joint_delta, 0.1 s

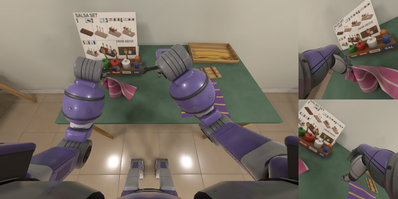R joints 46 13 -39 127 -6 -100 39, 476 -48 218, 27 0 -96, 96 -1 27, 55, tips 15 12 124, 21 82 125, 4 81 125, -13 82 122. L joints 29 14 -11 124 -13 -96 35, 480 235 155, 16 8 -98, -87 -45 -18, 0, tips 14 -41 125, 21 -52 126, 4 -50 125, -12 -47 121. Torso joints 496. Base. Head 0 60. Camera 116 0 552, 50 0 -87, 0 -100 0

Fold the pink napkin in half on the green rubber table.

R498488483488489498510499t500500500i500500500m500500500r500500500 L480528533497568542468501t505469486i498521490m501508496r500500500 B500500500
